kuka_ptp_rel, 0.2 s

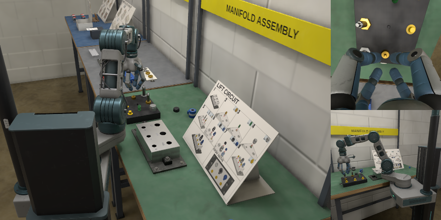R joints 45 -33 17 92 0 72 -80, 560 -197 1013, -1 0 -100, 38 93 0, 31, tips 0 -25 157, 25 0 157, 0 25 157, -25 0 157. Torso joints 577. Base. Camera -922 -248 1701, 87 -7 -49, -7 -100 1

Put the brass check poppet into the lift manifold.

PTP_REL {A1 0.14, A2 -0.24, A3 1.02, A4 1.74, A5 0.04, A6 -2.76, A7 0.07}
GRIP(32.3)
